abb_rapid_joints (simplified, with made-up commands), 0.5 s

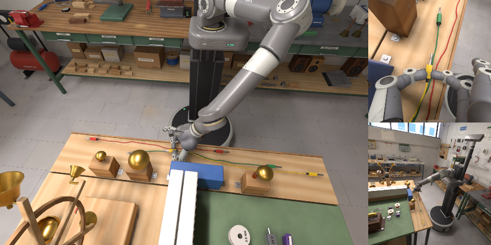R joints -40 76 -51 101 33 30 139, 607 -150 25, 6 -55 -83, -97 -22 7, 7, tips 0 -18 158, 30 106 171, 0 12 160, -30 105 172. Torso joints 908. Base. Camera 999 -61 760, -60 -6 -80, -8 100 -1
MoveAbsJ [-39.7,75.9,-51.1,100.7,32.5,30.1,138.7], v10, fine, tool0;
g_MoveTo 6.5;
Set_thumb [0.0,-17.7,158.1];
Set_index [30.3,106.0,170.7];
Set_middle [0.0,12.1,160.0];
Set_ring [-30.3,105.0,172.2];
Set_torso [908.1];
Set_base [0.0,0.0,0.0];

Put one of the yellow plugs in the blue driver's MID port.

MoveAbsJ [-46.3,72.7,-50.8,106.7,25.8,22.5,128.1], v100, fine, tool0;
g_MoveTo 0.0;
Set_thumb [0.0,-5.7,151.1];
Set_index [30.3,99.0,175.1];
Set_middle [0.0,-5.7,149.0];
Set_ring [-30.3,108.9,169.6];
